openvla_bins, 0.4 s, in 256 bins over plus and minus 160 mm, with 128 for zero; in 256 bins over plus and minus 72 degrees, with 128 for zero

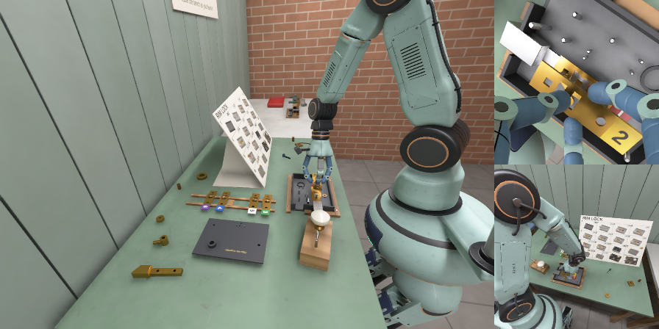R 255 58 804, -1 98 19, 17 -19 97, 22, tips 0 -15 143, 21 8 146, -19 7 146. Base. Camera 524, -6 -87 -49

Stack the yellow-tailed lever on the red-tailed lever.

129 139 134 128 128 128 14 128 128 128 128 128 128 128 128 128 128 128 128
